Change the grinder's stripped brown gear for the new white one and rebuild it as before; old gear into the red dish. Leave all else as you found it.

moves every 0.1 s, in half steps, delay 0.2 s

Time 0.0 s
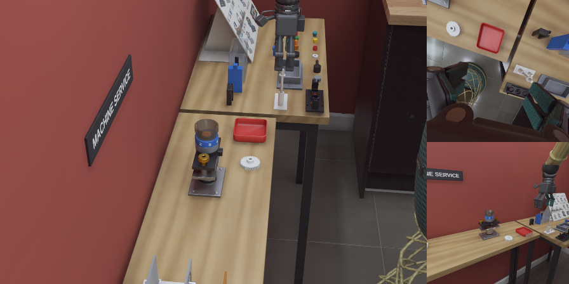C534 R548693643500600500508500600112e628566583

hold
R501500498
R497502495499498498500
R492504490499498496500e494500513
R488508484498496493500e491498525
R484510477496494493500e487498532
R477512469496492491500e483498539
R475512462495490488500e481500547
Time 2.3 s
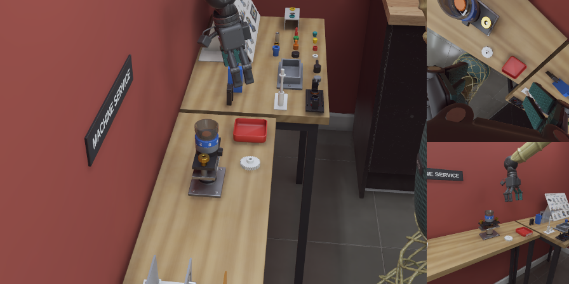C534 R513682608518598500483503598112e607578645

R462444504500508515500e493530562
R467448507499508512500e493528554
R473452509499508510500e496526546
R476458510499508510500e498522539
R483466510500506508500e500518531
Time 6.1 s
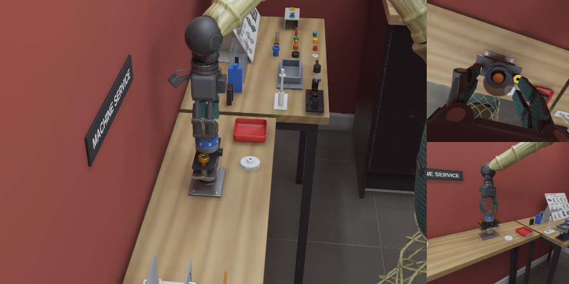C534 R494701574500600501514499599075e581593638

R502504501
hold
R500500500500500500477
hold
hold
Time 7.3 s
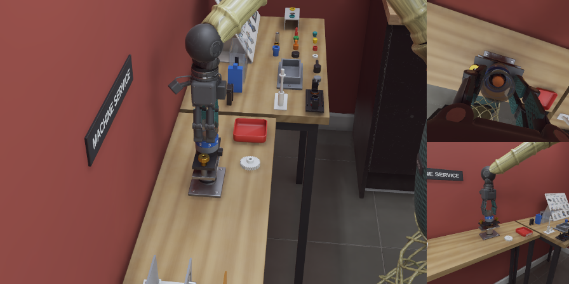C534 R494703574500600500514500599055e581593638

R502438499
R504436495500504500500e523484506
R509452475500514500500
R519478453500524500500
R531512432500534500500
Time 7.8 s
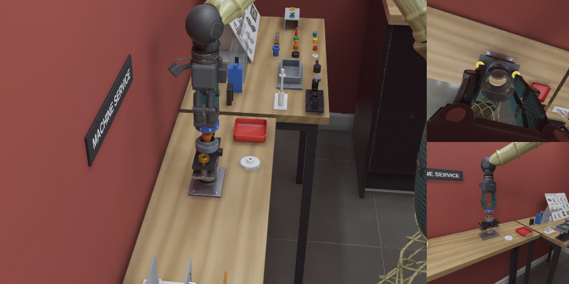C534 R495690572500600500519500598055e586589638

R537544419499542502500
R533570424499540502500e493492419
R530586436500534500500e481504426
R524598449500528500500e473514432
R519602460500522500500
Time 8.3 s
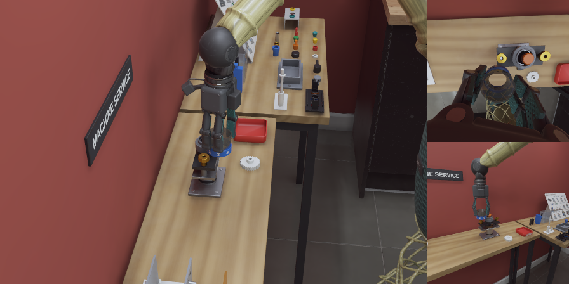C534 R503703552500600500550500586055e585585617

R514602471498516501500
R509596484498510501500
R504582493e467530470
R503566497500502500500e470528479
R501546498e477520485
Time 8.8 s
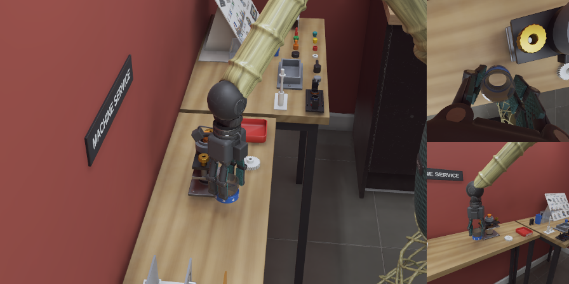C534 R507729545500600500561500579055e576592603

R501528498e486512490
R500514500e493506496
hold
hold
R500500500
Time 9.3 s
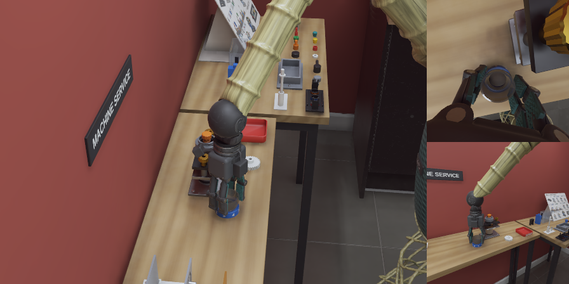C534 R507736545500600500562500579055e573595602

hold
hold
hold
R500500500500500500519
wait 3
R501492498
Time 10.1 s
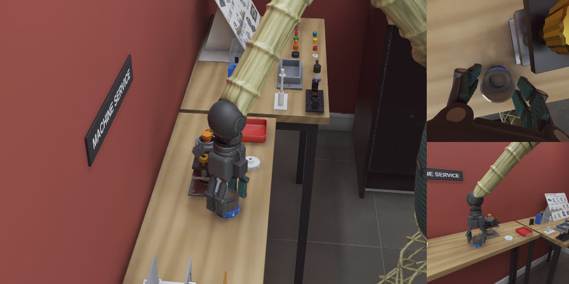C534 R507736545500600500562500579074e573595602

R500474500
R501448502500504500500
R498420506500510500500
R494400515500524500463e550458522
R485394533500550500500e558454516
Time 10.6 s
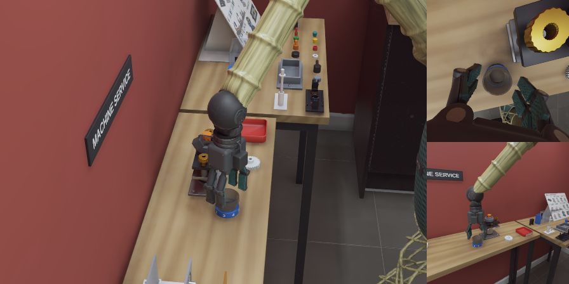C534 R506726545500600500564500577075e578590603

R478402550500574500500e561456498
R473420559500592500500e557462480
R470440564502602501500e548470468
R467458566502604501500e536480460
R470474564501598502500e524488457
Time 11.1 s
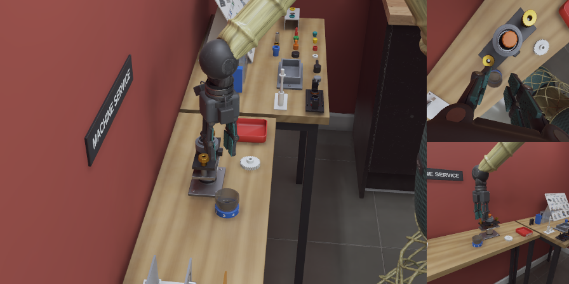C534 R501702559500600500599500516037e593579602

R476490556501584502500
R481504545502568501500
R485520531500548500500
R491532518500528500500
R498534508
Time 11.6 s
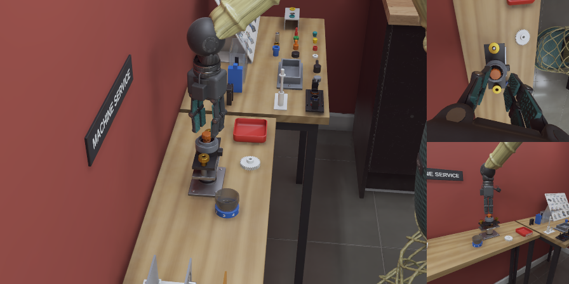C534 R495701573500600500585500447037e595579592

R499524502502502501500
R501512498
R501502498499500502480
hold
hold
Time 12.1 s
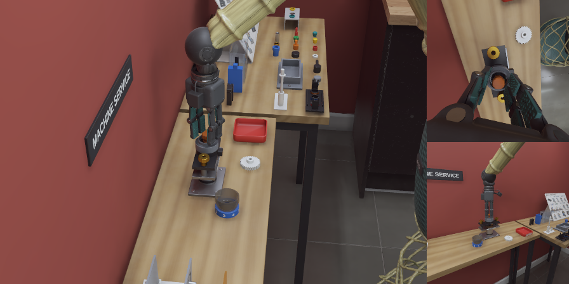C534 R494706574500600500582500443033e593580590

hold
hold
hold
R500500500501450498500e489502547
R500500500501400498500
R499500502499378498500e474510609
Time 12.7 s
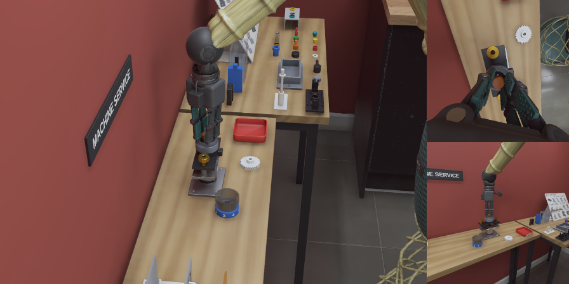C534 R495706573500600500589500454022e592580594

R500500500499378498500
R498500499499380498500e468524609
R498502499499380498500
R499502498499380498500e466538603
R499502498499380498500
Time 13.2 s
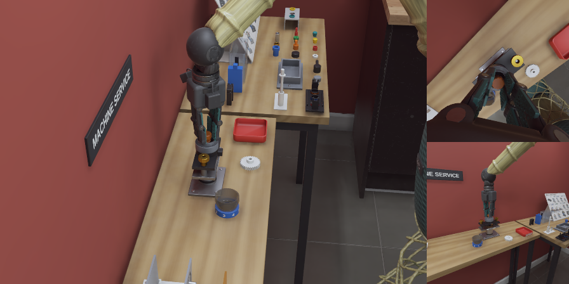C534 R495706574499600501580500561022e586585620

R499502498499378498500
R499502498499380496500e467552584
R499502496499380496500
R499502496497380497500
R499502496497382497500e471556567
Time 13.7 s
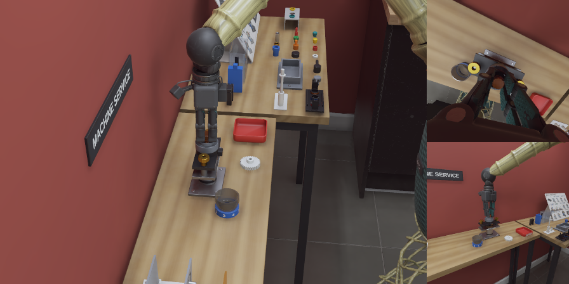C534 R495706574500600501480499598022e578597643

R499502496499384498500
R499502496499384498500e473556555
R500502494497386497500
R500502494497388497500e475556545
R500502494499390498500
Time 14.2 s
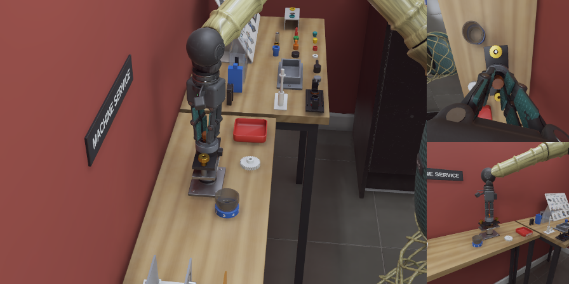C534 R495706574499600501404499528022e572610657

R500502494499390498500e478552533
R500502494499390498500
R500502494497390497500e480548526
R498502491499390498500
R498502491499390498500e480546519
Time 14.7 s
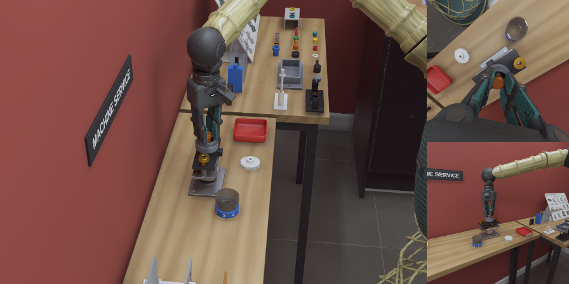C534 R495706574499600501426500433022e567622666

R498502491499390498500e482546520
R498500491499398498500e484540514
R498502491499436498500e490526508
R498502491498484499510
R498502491498542501500
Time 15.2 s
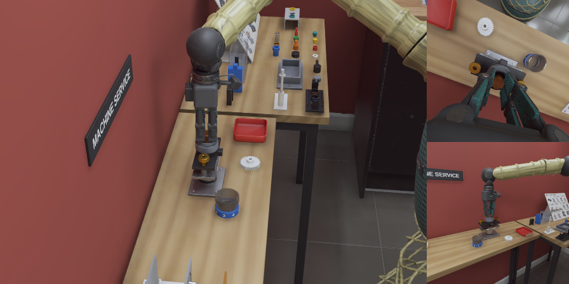C534 R495706575500600501505501400022e564632670

R500502494498586501500e509472488
R502498499499606502500
R502498499499610502500e513464483
R501498498499610502500
R500502500500610500500e515460477
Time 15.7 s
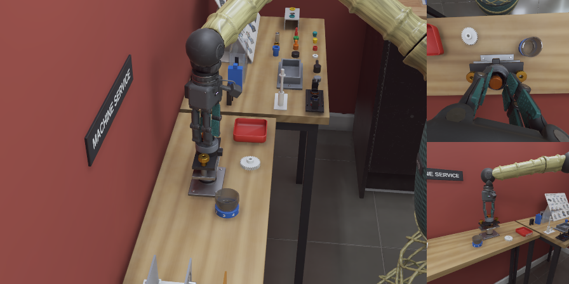C534 R494706573499600500438500421032e566625667

R500500500500610500500
R500498500499608502500e518458474
R500498500501610502500
R501500502499612502500e520454466
R500498500499614502500
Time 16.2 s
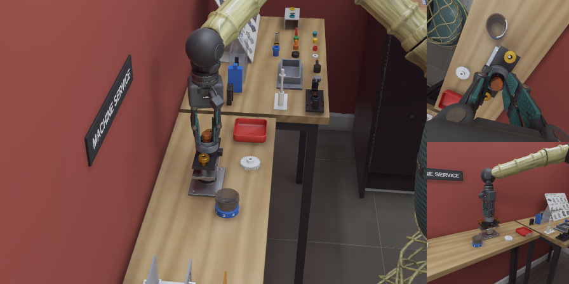C534 R494706574500600500401500512032e571613659

R500500500500614500500e522454458
R500500500502614501500
R500500500501616502500e525450447
R502496501501620502500
R502498501499620502500e528450435
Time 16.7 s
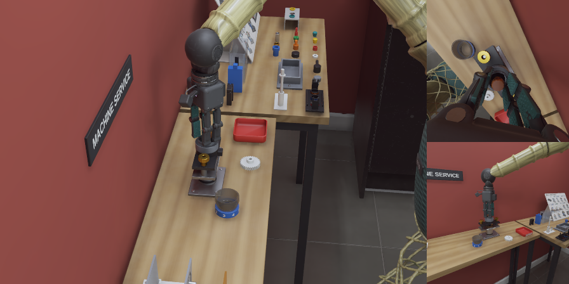C534 R494706574500600500463500593032e576600647

R500500500499620502500
R500500500499620502500e529456423
R500498500502620501500
R502498501502620501500e528464412
R500498500501620502500
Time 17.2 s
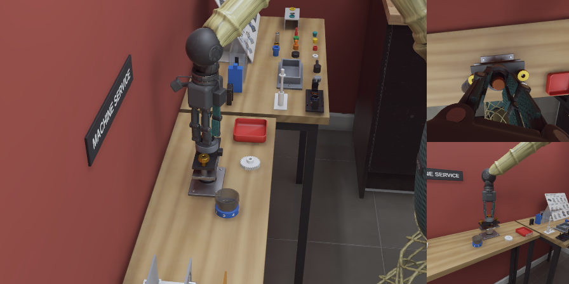C534 R494706574500600500568500574032e584587626

R499500502499620502500
R500498500499610502500e524482411
R500498500501570502500
R500500500500516500486
R499500502501454498500
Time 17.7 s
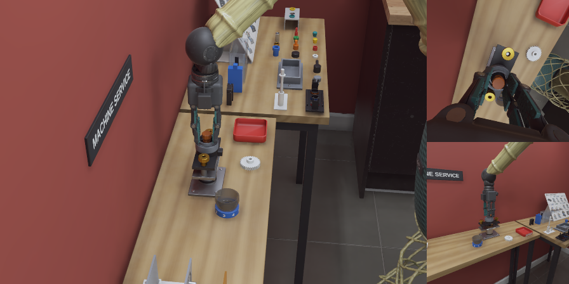C534 R494706573499600500599501486032e590581604

R499502502501404498500e477516583
R500502500500382500500
R498502499499378498500e470532602
R499502498499378498500
R499502498499378498500e467544597
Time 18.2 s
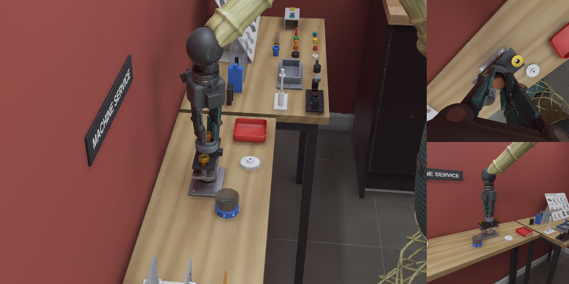C534 R495706574500600501580500560022e585585622

R499502498499378498500
R499502498499378498500e466552586
R499502496499376498500
R499502496499378498500
R499502496497380497500e469560566
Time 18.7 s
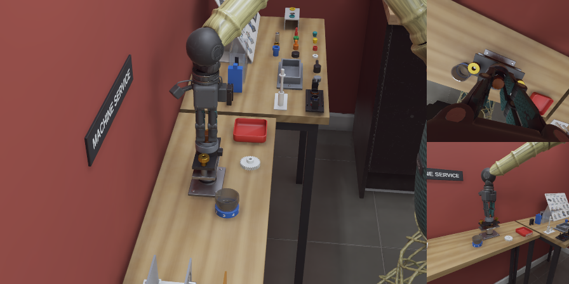C534 R495706574499600501481499598022e578597644

R499502496497382497500
R499502496497382497500e473558555
R500502494499384498500e474558549
R500502494499386498500
R500502494497388497500e477552537
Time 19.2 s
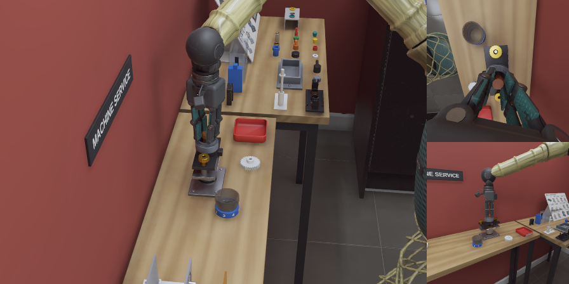C534 R495706574500600501404499529021e571611658

R500502494497388497500
R500502494499388498500e479550530
R500502494499388498500
R500502492499390498500e481548524
R500502492499390498500e482548522
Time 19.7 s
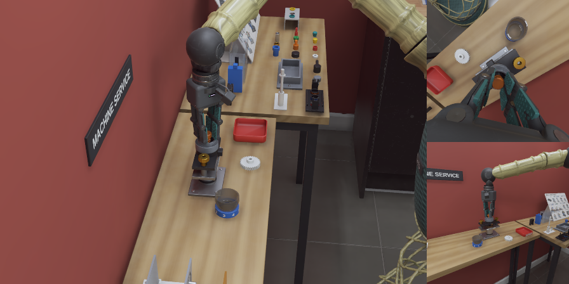C534 R495706574500600501426500433021e567623666

R498502491497388497500e485544519
R498502491497396497500e486540515
R498502491498434499500e491526510
hold
R498502491498494499500
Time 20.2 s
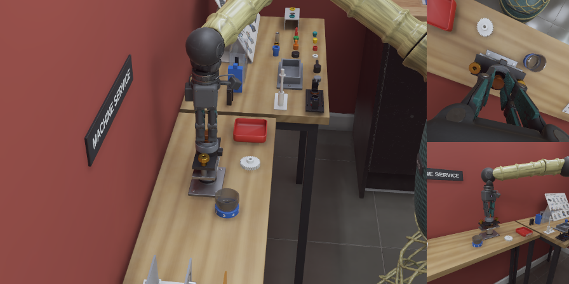C534 R495706575500600501504501400022e564632670

hold
hold
R499500498500500500500
hold
hold
hold
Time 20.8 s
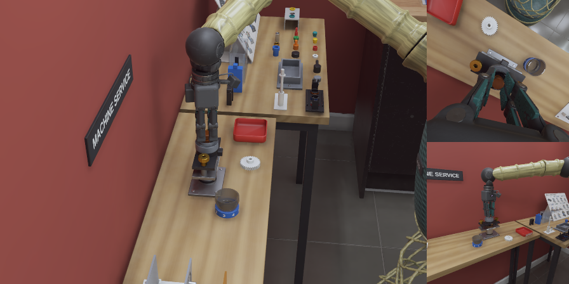C534 R495706575500600501506501400021e564632670

R501500498
hold
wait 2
R501500498500506500510
R499500496498542501500
R500502494497582503500e509474490
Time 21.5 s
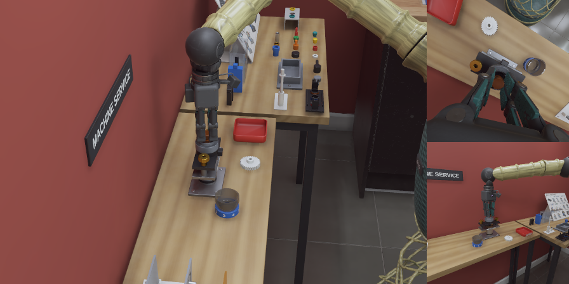C534 R495706575500600501505501400026e564632670

R499500496499602502500
R501500498499608502500e512464480
R500498500501610502500
R502498501500610500500e515460477
R500498500499610502500
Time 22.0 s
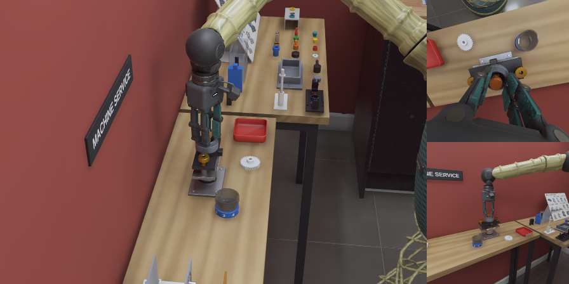C534 R494706574500600500425500434032e567623666

R500500500499608502500e516460473
R500500500499608502500
R500498500500612500500e518456465
R500498500502614501500
R500500500501614502500e522452456
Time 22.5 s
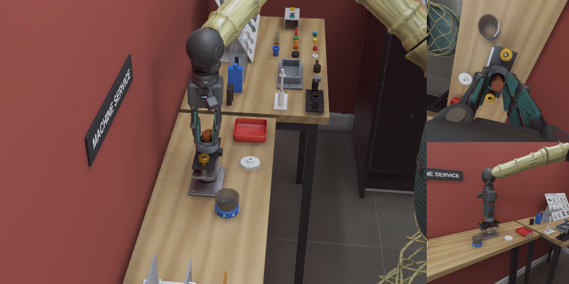C534 R494706574500600499405500530032e571611658

R500498500501614502500
R501498502499616502500e524452449
R500498500499618502500
R500500500499620502500e526450435
R500500500502620501500
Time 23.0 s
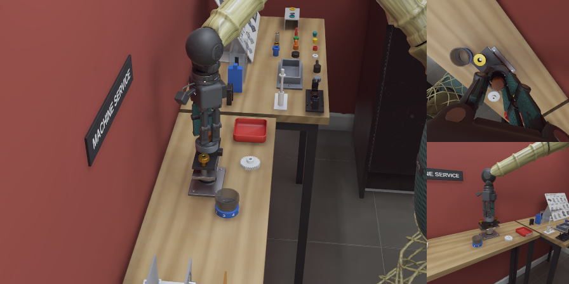C534 R494706574499600500482500598032e578598644

R502500501500620500500e527456424
R500498500499620502500
R499498502501620502500e530462415
R500498500501620502500
R500500500499620502500e528472406
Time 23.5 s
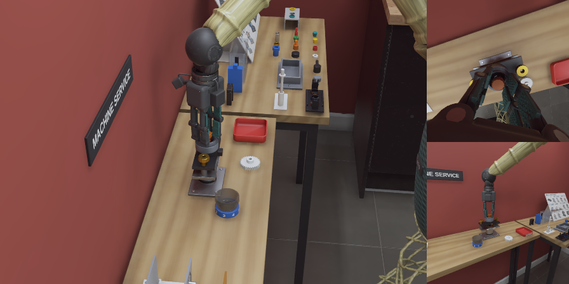C534 R494706574500600500581500559032e585586623

R500498500499614502500
R500498500500574500500
R500500500502522501486
R499502502500460500500e489506539
R502500501501408498500
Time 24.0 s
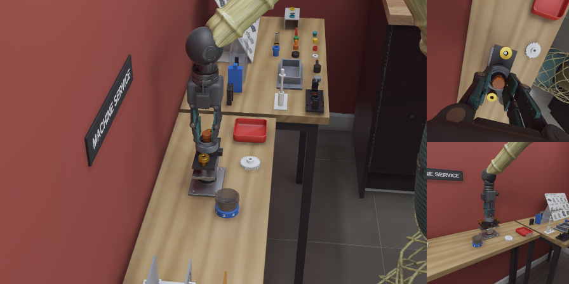C534 R494706574499600500599501486027e590581604

R500500500501384498500e472526600
R500500500499378498500
R498500499499378498500
R499500498499378498500e466542592
R499500498499378498500
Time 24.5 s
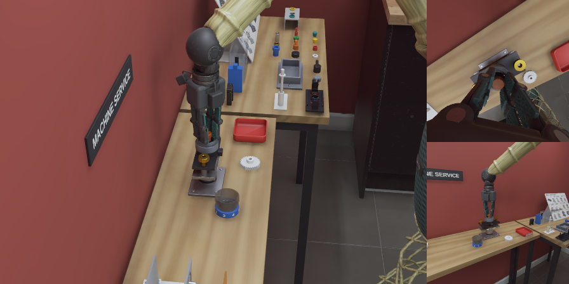C534 R495706574499600500566500575021e584588627

R499500498499378498500e467552584
R499500498499380498500
R499500496499380498500e470558571
R499500496499380498500
R499500496499382498500e471556559
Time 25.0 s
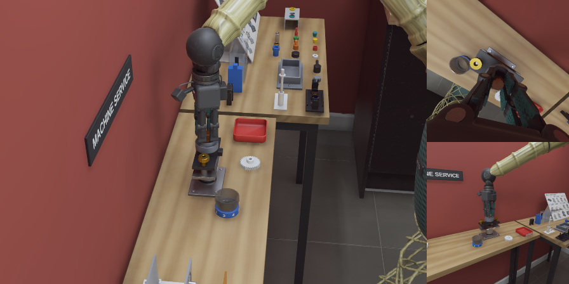C534 R495706574499600501461499592021e577600648

R499500496499384498500
R499500496499386498500e475554547
R499500496499386498500
R500500494497388497500e478554535
R500500494499390498500
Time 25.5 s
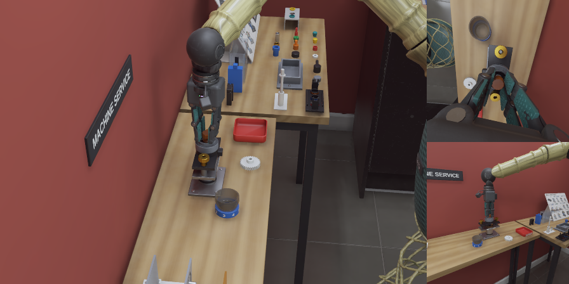C534 R495706574499600501401499510021e570614660

R500500494499390498500e480550528
R500500494499390498500
R500500494499390498500e482546522
R500500494499390498500
R500500494499388498500e481544516
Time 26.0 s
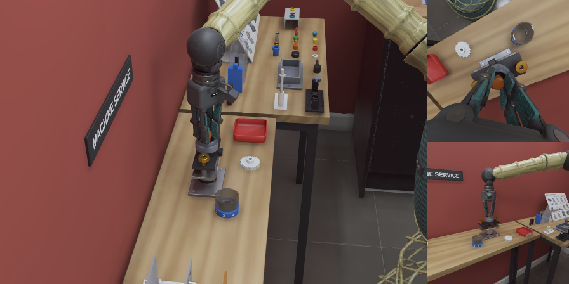C534 R495706575499600501439500421021e566626668

R500500492499394498500
R498500491499430498500
R498500491501478498510
R500500492500536500500e501494496
R499500496499582502500e507480491
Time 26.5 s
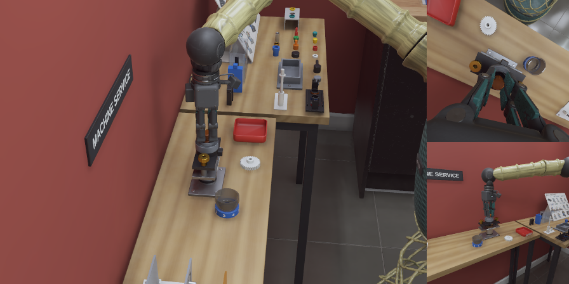C534 R494706574500600500505500400026e564632670

R500500500499604502500
R500498500499610502500e515462483
R502500499499610502500
R502500501499608502500e515460481
R500498500499608502500
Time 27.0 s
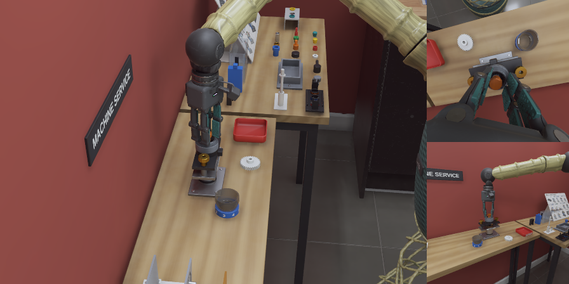C534 R494706574500600500425500434032e566624666

R500500500499610502500e516458473
R500500500500610500500
R499498502500612500500e519456468
R500498500501614502500
R502500501501614502500e522452458
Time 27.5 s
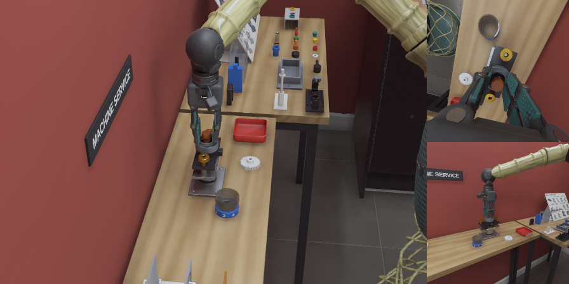C534 R494706574500600500405500531032e571612659

R502498501499614502500
R499500502499616502500e524452451
R500498500500618500500
R501498498502620501500e526450435
R500498500501620502500
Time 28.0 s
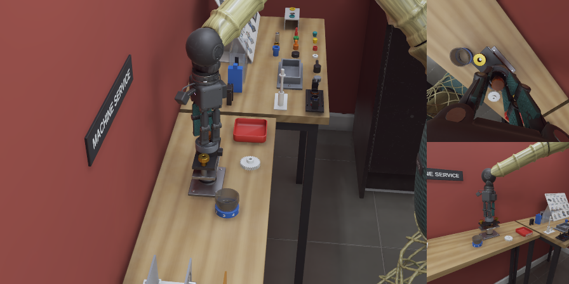C534 R494706574500600500482500598032e577599645

R499500502501620502500e529454425
R500498500499620502500
R500498500499620502500e530460415
R500498500501620502500
R500500500502620501500e528470406
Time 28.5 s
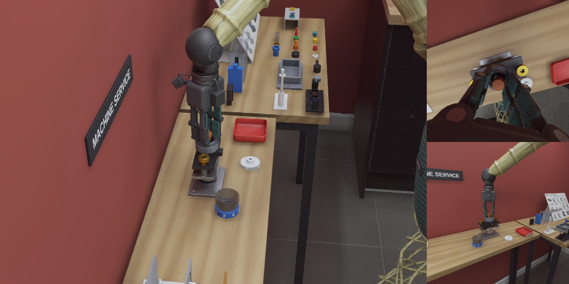C534 R494706574500600500581501559032e585586624

R500500500499614502500
R499500502499574502500
R502498501500528500500
hold
hold
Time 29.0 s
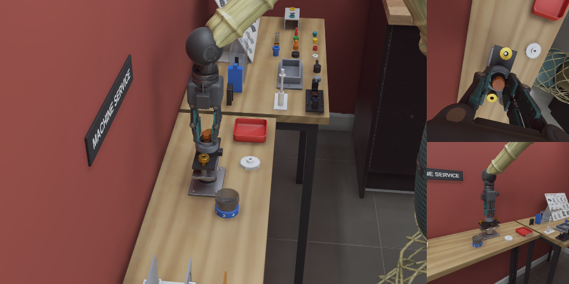C534 R494706574500600500599500484031e590581606

hold
hold
hold
R500500500500450500483e488508544
R501500498500400500500
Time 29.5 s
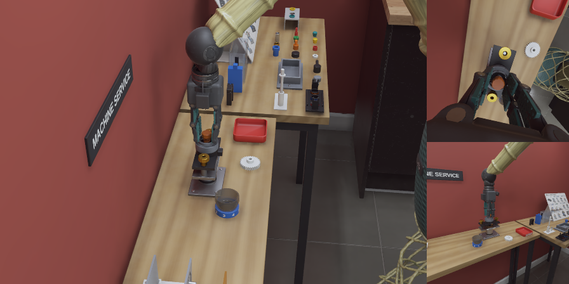C534 R494706574500600500599500485032e590581606

R499502502501382498500e471528598
R498502501501380498500
R498502499499380498500
R498502499499378498500e466546592
R498502499499378498490
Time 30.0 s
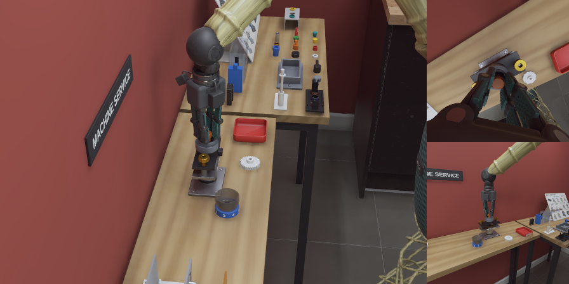C534 R495706574500600500564500577022e584588629

R497502497499380498500e468554580
R497502497499380498500
R499502496499380498500e469556566
R499502496498382499500
R499502496498384499500e473554553
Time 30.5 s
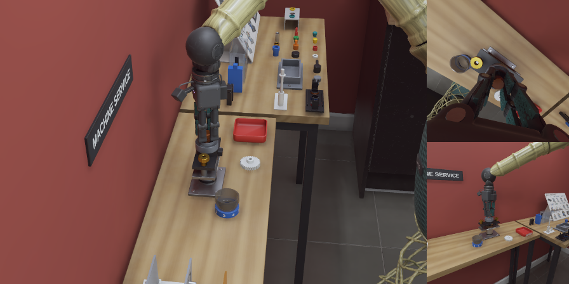C534 R495706574500600500459500591021e576602649

R499502496499384498500
R500502494499384498500e474554541
R500502494499386498500
R500502494499390498500e478552533
R500502494499390498500
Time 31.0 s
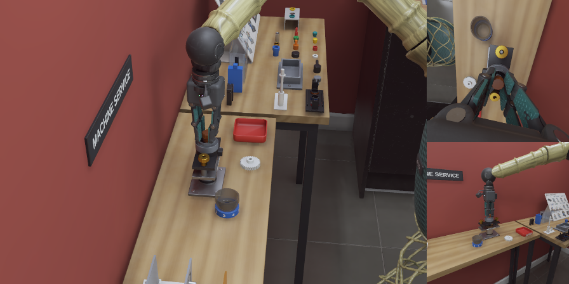C534 R495706574500600501400500508021e570615661

R500502494499390498500e480548528
R500502494499390498500
R500500494499390498500e482546520
R500500492499390498500
R500498494499390498500e484540514
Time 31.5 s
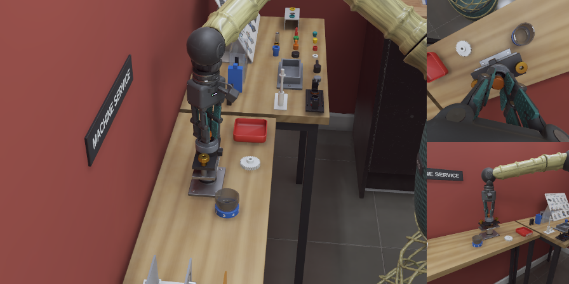C534 R495705574499600500441500419021e566626668

R500498494499392498500e484540514
R500498494499394498500
R500498492499396498500e487536511
R500498492498424499500
R500498494
